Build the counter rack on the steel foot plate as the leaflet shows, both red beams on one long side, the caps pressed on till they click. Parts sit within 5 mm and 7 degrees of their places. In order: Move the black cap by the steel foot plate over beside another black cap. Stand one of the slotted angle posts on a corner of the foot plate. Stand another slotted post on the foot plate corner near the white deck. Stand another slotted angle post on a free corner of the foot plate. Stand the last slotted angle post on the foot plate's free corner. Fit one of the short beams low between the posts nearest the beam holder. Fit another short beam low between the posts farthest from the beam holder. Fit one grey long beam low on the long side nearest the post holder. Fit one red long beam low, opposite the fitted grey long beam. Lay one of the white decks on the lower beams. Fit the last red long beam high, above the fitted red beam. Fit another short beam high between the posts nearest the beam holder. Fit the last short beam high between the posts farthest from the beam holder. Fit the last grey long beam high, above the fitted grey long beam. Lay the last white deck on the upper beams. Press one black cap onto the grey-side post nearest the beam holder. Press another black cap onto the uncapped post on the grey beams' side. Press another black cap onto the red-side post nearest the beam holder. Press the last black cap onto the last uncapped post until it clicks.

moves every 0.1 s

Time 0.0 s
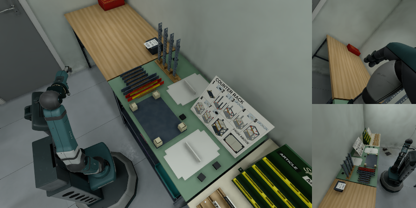C557 R387675395491588547495452588096t515488623i521606624m504606625e401724308

hold
Rm500498500
Ri498500500m500481499
Ri496500500m500456485
Ri495500500m501444462
Rm502458456
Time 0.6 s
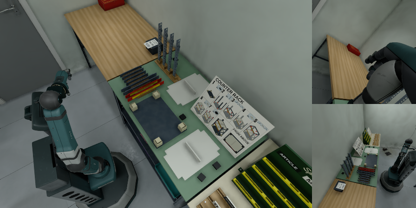C557 R387675395491588547495452588076t515488623i517605624m505553601e401724308

Ri498500500m502481468
hold
Rm501498493
Rt500501500i499499500m500500495
R504501500499501499500t500511501i499489501
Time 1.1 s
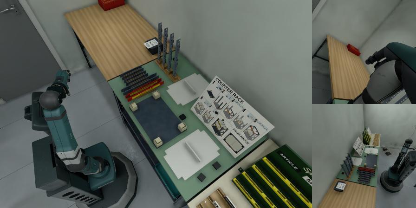C557 R387675395491588547495452588070t515489623i515604624m506543575e401724308

R509503501498503498500t500514501
R521507503496506496500t500515501i500485501
R534512504493510493500t500513500i500487500
R547518506490513491500t500512500i500487500
R557522506488516491500t500506500i500496500m500500499
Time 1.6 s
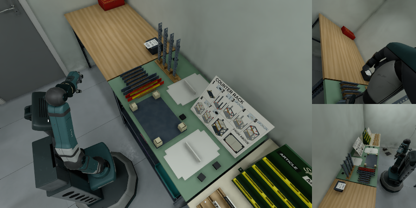C557 R403682397508593537505463593038t515510624i515582625m506544574e398724311

R564526505488517492500t500505500i500497500m500499500
R567528504488517493500t500503500i501496500m500500499
R567528503490516495500t500508499i501490499m500500497
R568530502491516496500t500502500i500497500m500501500
R568531500492515497500t500499500i500502500m500500501
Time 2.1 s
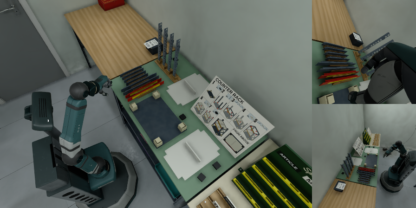C557 R436697399523596515529479593029t515516624i516576625m506544573e394723316

R568532499493515498500
R568532499494514499500i500503500
R567532498495514500500
R567534497496513501500
R566534497497512501500
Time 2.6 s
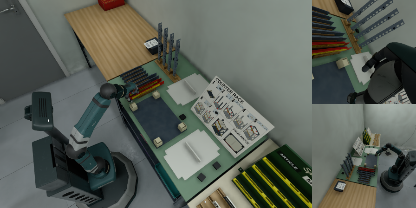C557 R470714399524597500551488585033t515513624i515580625m506544574e397723323

R566534496497512502500
R566535496498512503500
R565535496499511503500
R565535496499511502500
R565536495500511503500
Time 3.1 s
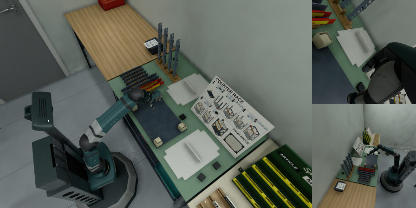C557 R503732399517598492568494573033t515513624i515580625m506544574e411724334

R564537495500511503500
R564537495500510503500
R564537496500510503500
R561535496501509503500
R554531496501509503500
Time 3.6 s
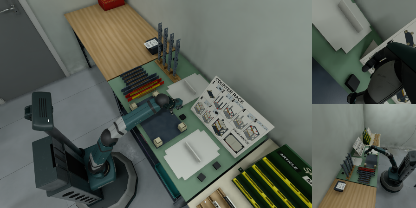C557 R534751398508599491580499560033t515513624i515580625m506544574e434733344

R541523496501507502500
R528516497501504501500
R515508498500502500500
hold
hold
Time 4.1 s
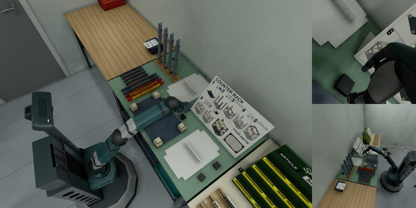C557 R544757397506599491583500555033t515513624i515580625m506544574e447741348

hold
R500500500
R500504500
R499508500
R499513501500500500500
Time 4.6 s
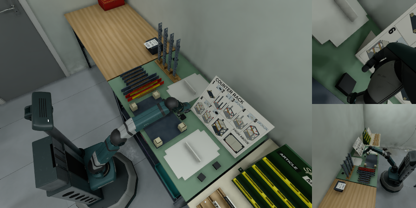C557 R544759397506599491583500555033t515513624i515580625m506544574e445740347

R499517502
R500518501
R500517500
R500514500
R499510500
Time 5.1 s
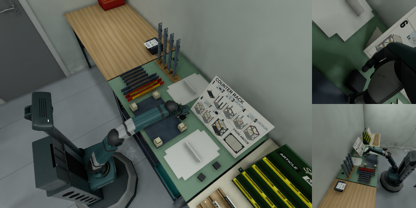C557 R544767397506599491583500555033t515514624i515580625m506544574e442738346

R500506500
hold
hold
Rt500512500i499488500
hold
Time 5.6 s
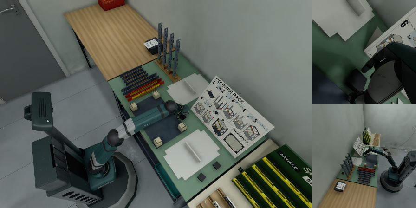C557 R544767397505599491583501555028t515516624i515575625m506544574e442738346

Rt500508500i500492500
Rt501507499
Rt501511499i501494499m500500497
Rt502515497i502489497
Rt502515497m500500497
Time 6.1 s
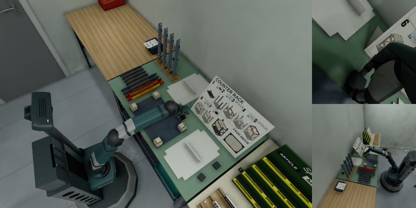C557 R544767397505599491583501555018t515522624i516568625m506544571e442738346

R501504501t501513498i501491498m500500497
Rt501513498i501489498m500500497
Rm500500497
Ri501488497m500500497
hold
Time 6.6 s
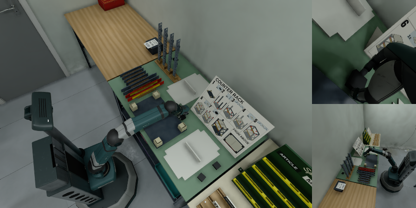C557 R544767397506599491583500555018t514524624i515569625m506544567e441737346

Rt502511498m500500497
R501500500t503517496i503482495
R500495500t503518496m500501498
R500485499t503520495i503480494
R499474498500501500500t502514497i501489497m500501500
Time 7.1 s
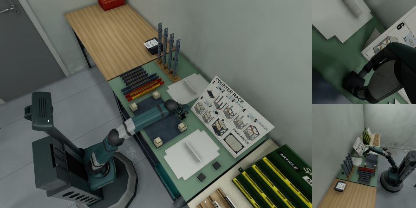C557 R544763397506599491583500555010t515528624i517563624m506544564e442738346

R497465493501503500500t501514496i501488496
R494461486502505501500t501515496i501487496
R494465475502507501500t501511497i501491497m500500499
R496474463502509501500t501508498i501493498
R498485450501510501500t501507498i501494498
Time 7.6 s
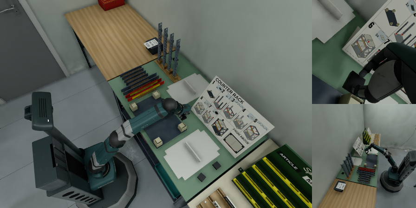C557 R542746385504600494589499545010t515529624i516564624m506545563e444739344

R500495441500511500500
R502501434500511500500
R503505432499511500500t501510497i500491497
R504508432499511500500t501512497i501489497
R504508430499511500500t501515496i501486496
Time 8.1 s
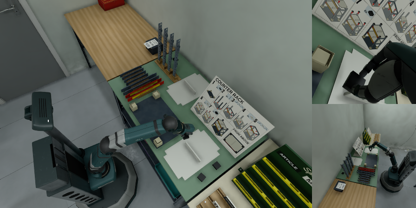C557 R543748351502600493597499526010t515529624i516564624m506545563e435731332

R505509430498511500500t502517494i503484494
R506510431498511500500t502520493i503481493
R505511431499512500500t502521492i503480492
R506512430499512500500
R506514431499511500500
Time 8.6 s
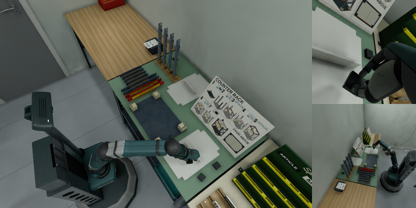C557 R547754316500600491600500505009t515530624i516564624m506545563e434731323

R506515433499511500500
R506516439499510500500
R506516448499508500500
R504517461499506500500
R503519473499504500500
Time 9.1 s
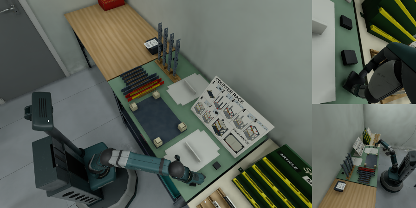C557 R550762291499599490599500490009t515530624i516564624m506545563e438733316

R501519485t502518494i502483494m500501499
R500516493t501510497i501490497
R499511498t501507498i501494498
Rt501501500i501499500m500499501
Rt501500500m500499503
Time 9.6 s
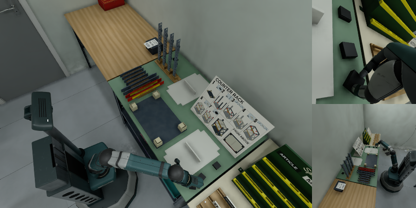C557 R550766288500599489599499489010t515530623i516565624m506545563e438733315

Rm500499504
Rt500502500i500497500m500499504
R501501500500500500500t500503499i500496499
Rt500505499i500495499
Ri501494499
Rt501507498i501493498
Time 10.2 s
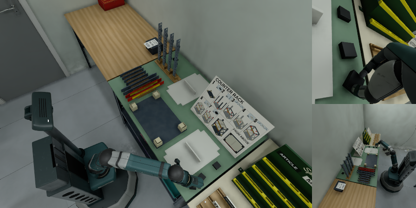C557 R550766288500599489599499489009t515530623i516564625m506543567e437733315

R500500500t501508498i501492498
Rt501509497i501491497m500501499
Rt501510497i501490497
Rt501511497i502489497
Rt501512496i502488496m500500499
Rt501510497i501491497m500499500
Rt500499500i500501500m500499503
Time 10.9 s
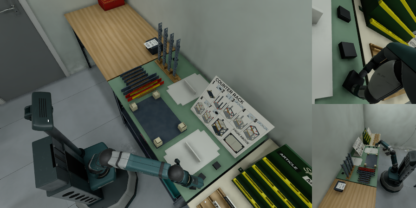C557 R550766288500599489599499489009t515530623i516564624m506544566e437733315

Rt500488501i499512501m500500504
Rt500484501i499516501m500500504
Rt500483501i499515501
Rt500491500i500507500m500500505
Rt500497500
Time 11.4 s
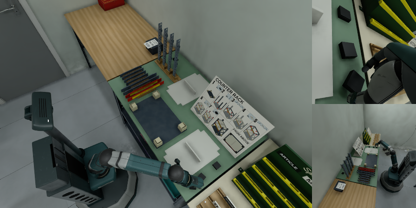C557 R550766288500599489599499489034t515513624i515580625m506543572e437733315

hold
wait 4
R500499500
R500496500e500496500
R500492500e500492500
R500488500e500487500
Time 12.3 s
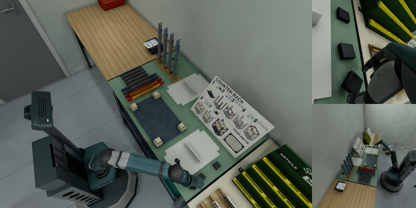C557 R550764288500599489599499489034t515513624i515580625m506544574e437731315

R500484500e500483500
R500480500e500479500
R500476500e500478500
R500473500e501479500
R500473500e501479500
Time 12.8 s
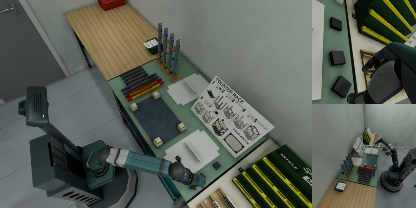C557 R550752288500599489599499489034t515513624i515580625m506544574e438721315

R500478500e500479500
R500479500e500478500
R500479500e500478500
R500478500e500478500
R500478500e500478500
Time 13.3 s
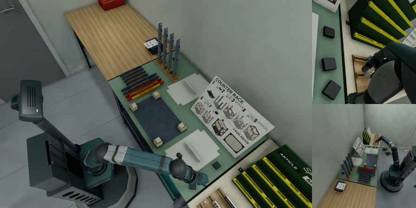C557 R550741288500599489599499489034t515513624i515580625m506544574e438710315

R500479500e499478500
R500479500e500478500
R500477500e500478500
R500478500e500478500
R500478500e500478500
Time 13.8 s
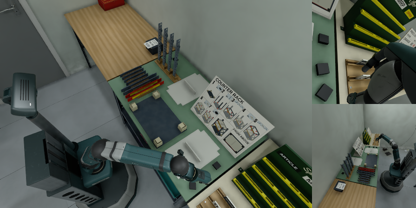C557 R550729288500599489599499489034t515513624i515580625m506544574e438698315

R500479500e499478500
R500478500e500478500
R500478500e500478500
R500479500e500478500
R500479500e499478500
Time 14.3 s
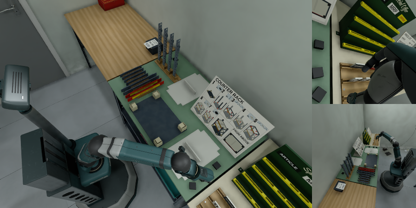C557 R550718288500599489599499489034t515513624i515580625m506544574e438686315

R500477500e500478500
R500477500e500478500
R500478500e500478500
R500479500e500478500
R500479500e499478500
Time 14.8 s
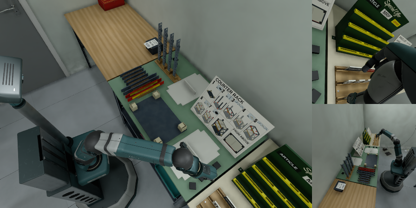C557 R550706288500599489599499489034t515513624i515580625m506544574e438675315

R500478500e500478500
R500478500e500478500
R500479500e499478500
R500483500e499478500
R500487500e498480501
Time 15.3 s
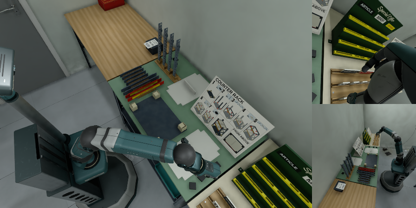C557 R550695288500599489599499489034t515513624i515580625m506544574e438663315

R500492500e499488500
R500496500e499495500
R500498500
hold
hold
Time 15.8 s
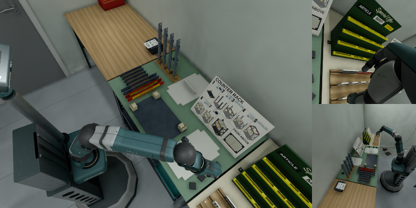C557 R550693288500599489599499489034t515513624i515580625m506544574e437660315

hold
R500498500
R500494500e500495500
R500490500e500490500
R500486500e499485500
R500483500e499482500
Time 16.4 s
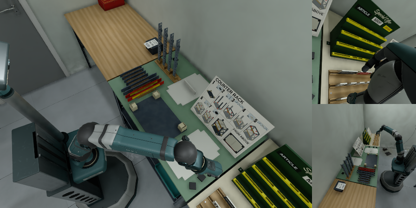C557 R550689288500599489599499489034t515513624i515580625m506544574e437656315

R500478500e500479500
R500474500e500478500
R500471500e501478500
R500473500e501478500
R500477500e500478500
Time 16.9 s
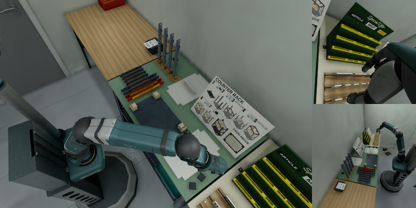C557 R550676288500599489599499489034t515513624i515580625m506544574e438645315

R500479500e499478500
R500479500e499478500
R500478500e500478500
R500477500e500478500
R500477500e500478500
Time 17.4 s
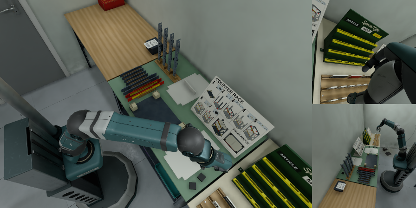C557 R550664288500599489599499489034t515513624i515580625m506544574e438633315

R500478500e499478500
R500478500e500478500
R500479500e499478500
R500478500e500478500
R500479500e499478500
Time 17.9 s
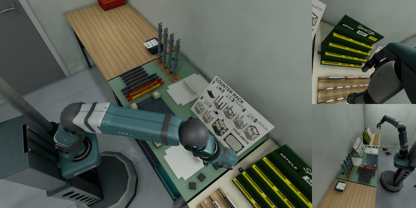C557 R550653288500599489599499489034t515513624i515580625m506544574e438622315

R500478500e499478500
R500478500e500478500
R500477500e500478500
R500478500e500478500
R500478500e499478500
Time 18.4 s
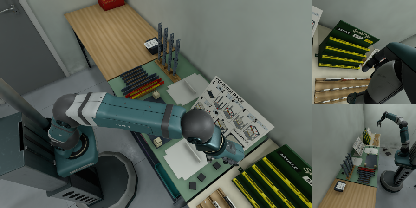C557 R550641288500599489599499489034t515513624i515580625m506544574e438610315

R500478500e499478500
R500478500e500478500
R500479500e499478500
R500479500e499478500
R500478500e499478500
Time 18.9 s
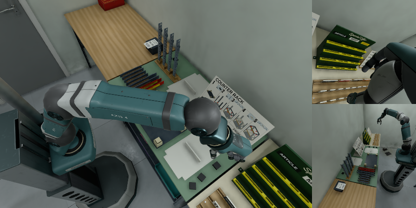C557 R550630288500599489599499489034t515513624i515580625m506544574e438598315

R500478500e499478500
R500481500e499477500
R500485500e498479501
R500489500e499485500
R500494500e499493500
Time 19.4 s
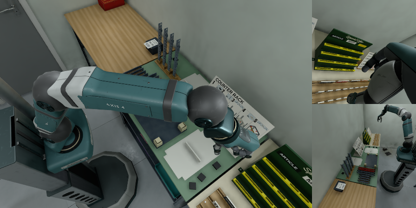C557 R550621288500599489599499489034t515513624i515580625m506544574e437588315

hold
hold
R499501503502502500500
R497505507505505502500
R494511514510511504500
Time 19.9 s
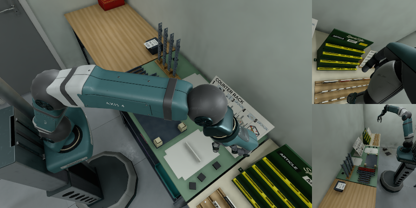C557 R549622290498600494599501484034t515513624i515580625m506544574e437587315

R491517520514516505500
R487523527518522508500
R485527533521527510500
R484530536520530512500
R483531537519531513500
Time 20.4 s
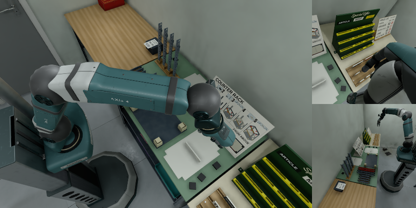C557 R541636307487594531580529447034t515513624i515580625m506544574e436586318

R482531538517532514500
R482531538514534514500
R482531538512534515500
R482530537509533515500
R485526533506529513500
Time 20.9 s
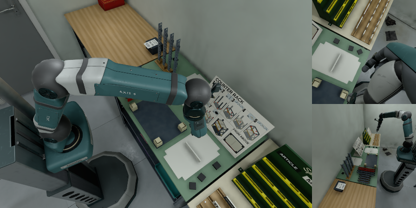C557 R532651327492581557528557423034t515513624i515580625m506544574e436586323

R488520527503523510500
R491513518501516508500
R495508510500510505500
R498504505500505502500
hold
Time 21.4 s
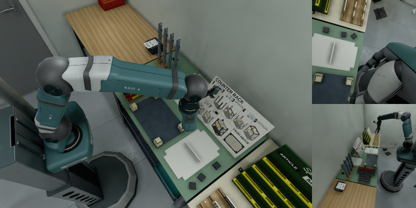C557 R528657335497580560505560420034t515513624i515580625m506544574e437586325

hold
hold
hold
Rt508510500i506494500m499494503
Rt520522500i507486501m499497507
Rt519531495i505476495m499498507
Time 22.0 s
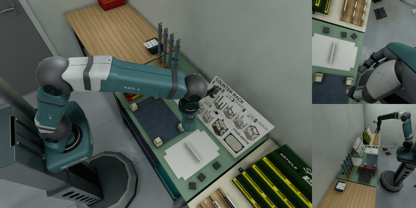C557 R528657335497580560505560420015t528526625i521571626m506540579e437586325

Rt516532492i501476493m500500509
Rt512523491i499477491m500499508
Rt509513494i498482492m500499507
Rt508505496m500499507
Rt507502497m500499507
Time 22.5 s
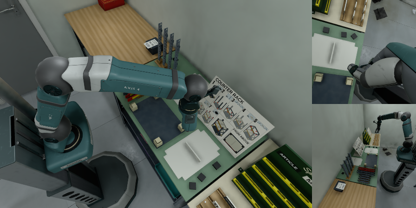C557 R528657335497580560505560420000t545554615i520540614m506539591e437586325

Rm500499507
Rm500500507
Rm500501508
Rm500501508
Rm500501508
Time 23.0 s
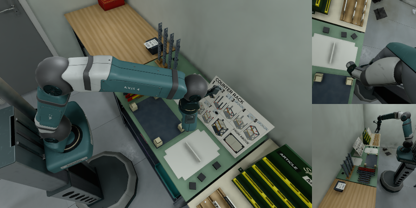C557 R528657335497580560505560420000t549554613i520540614m506539604e437586325

Rm500502507 B499500505
Rm499502507 B496500513
B494500524
B491500534
R499499501 B489500544
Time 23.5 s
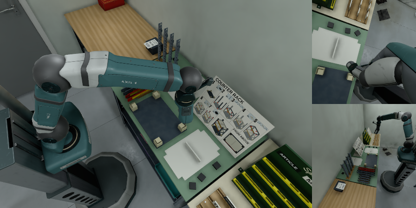C557 R524657344492580560511560421000t549555613i520536612m505542613e434586327

B487499552
B485499560
R500500501 B483499566
B481499570
B480499576
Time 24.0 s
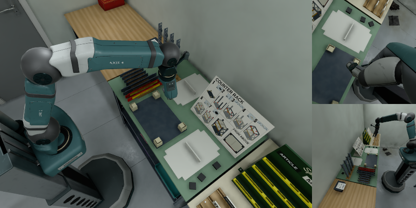C557 R507657372478580556529560426000t549555613i520536612m505542613e424586334

R499500500 B479498580
B479498583
B478498584
B478498582
B478498582
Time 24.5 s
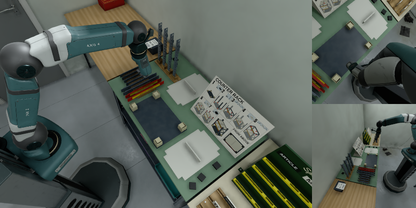C557 R476657400463580547550560438000t549555613i520536612m505542613e408586338

B480498579
B481498575
B482499570
B483499564
B485499557
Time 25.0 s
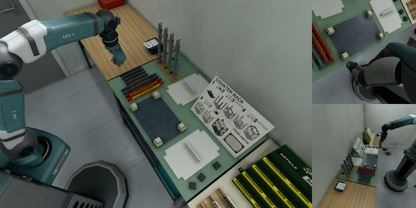C557 R443657415452580536565560453000t549555613i520536612m505542613e394586338

R501500500 B487499551
R501500500 B489499541
B492499532
R501500499 B494499523
B497499513
